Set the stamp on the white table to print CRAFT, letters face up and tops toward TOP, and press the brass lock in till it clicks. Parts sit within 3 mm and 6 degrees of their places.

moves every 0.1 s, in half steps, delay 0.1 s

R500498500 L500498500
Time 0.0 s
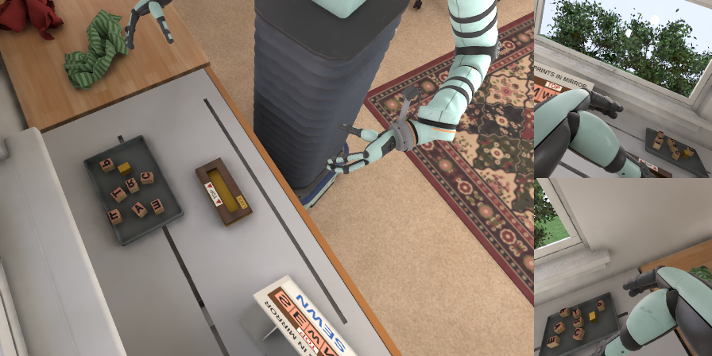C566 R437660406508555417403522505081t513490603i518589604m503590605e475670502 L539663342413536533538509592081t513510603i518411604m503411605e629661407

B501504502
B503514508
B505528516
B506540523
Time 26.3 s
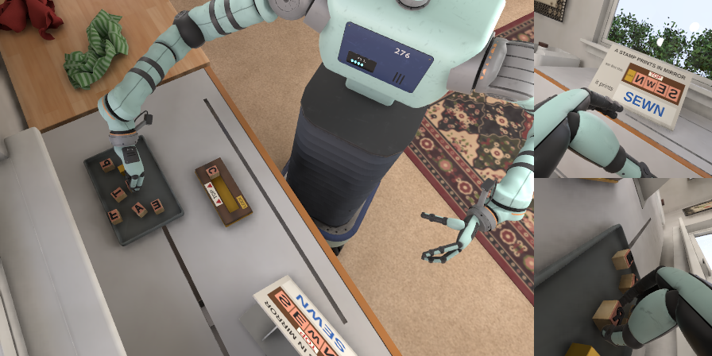C566 R418719344466591477549497413015t512520604i513559605m505536562e455678437 L596701305408536515519509598081t513510603i518411604m503411605e685682379

Ri500496499m500500498
hold
R501494502m500500498
R501486502m500500498
R503474501i501498500
R502462499
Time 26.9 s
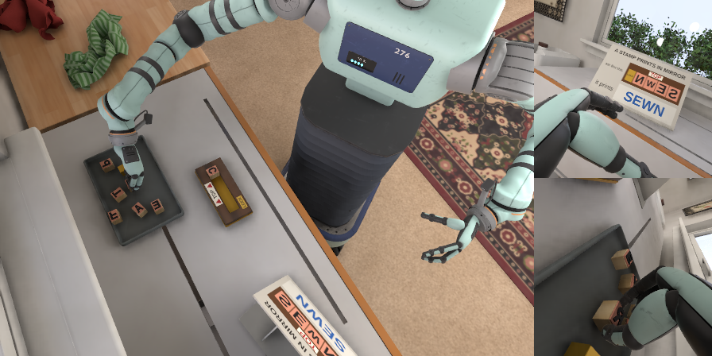C566 R418718345466591477549497413015t512520604i512558605m505536559e454678437 L596701305408536515519509598081t513510603i518411604m503411605e685682379

R503456501
R515468508497506499500
R532486512492516498500
R546492518489524497500
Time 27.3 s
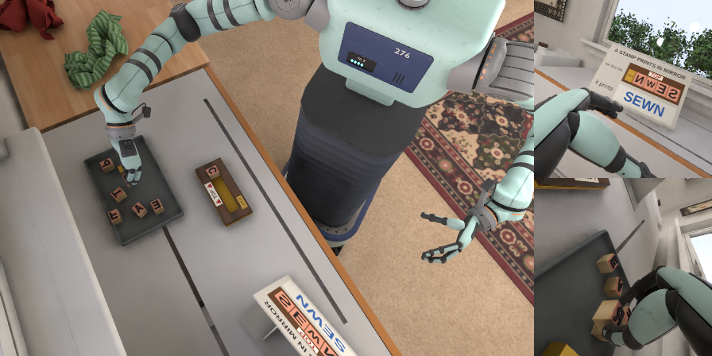C566 R420711345465591477548496412015t512520604i513558605m505536559e453675440 L596701305408536515519509598081t513510603i518411604m503411605e685682379

R555492523487530498500
R558490523487534498500e533528548
R557492522487534498500
R552492520487534498500
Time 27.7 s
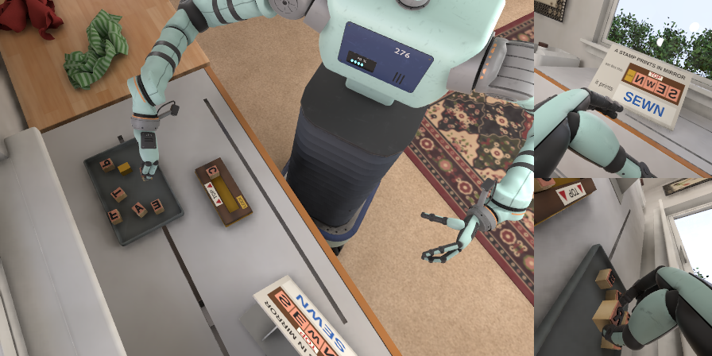C566 R431710349462590477527487405015t512520604i513558605m505536559e458678451 L596701305408536515519509598081t513510603i518411604m503411605e685682379

R547492520490534499500
R544492519491534500500
R542492518491536500500
R538490516493536499500
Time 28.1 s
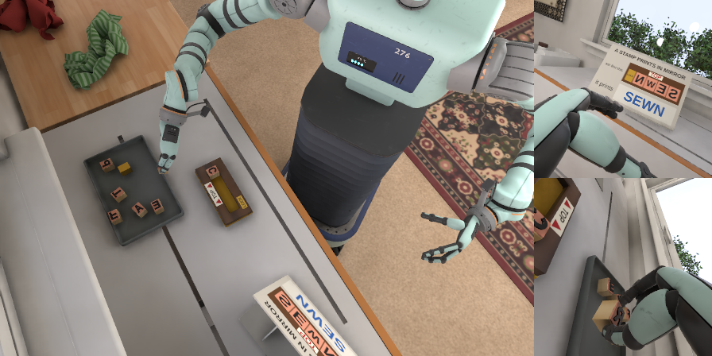C566 R441709353457588481502479402015t512520604i513558605m505536559e469689455 L596701305408536515519509598081t513510603i518411604m503411605e685682379

R535492515495536498500t501503500
R534494513496536500500
R532494512497536499500
R529494512497536499500
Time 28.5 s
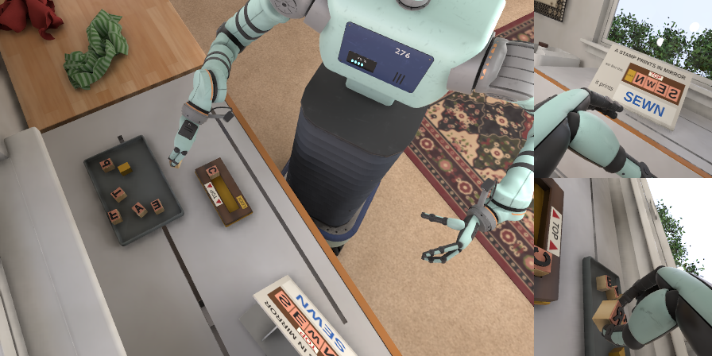C566 R449707357453588488475474407014t513520604i513558605m505536559e482701452 L596701305408536515519509598081t513510603i518411604m503411605e685682379

R527494508499536498500
R527494504501536497500
R525496500503536496500
R525498496504536495500
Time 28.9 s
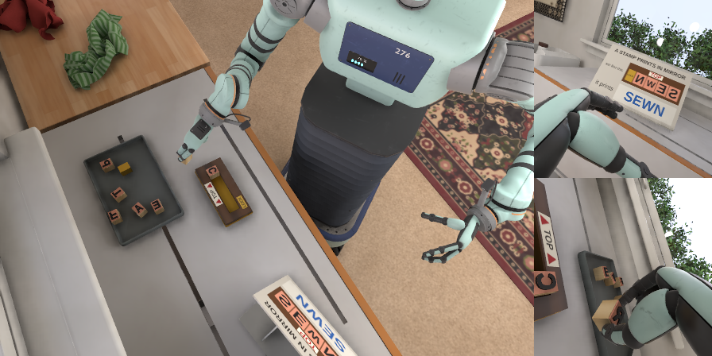C566 R455706359453588500450473418014t513521604i513558605m505536559e495710442 L596701305408536515519509598081t513510603i518411604m503411605e685682379

R528500492505534493500e548516429
R529500487507534492500e535508426
R530502479509534491500e532502419
R538504468511530487500e540498410
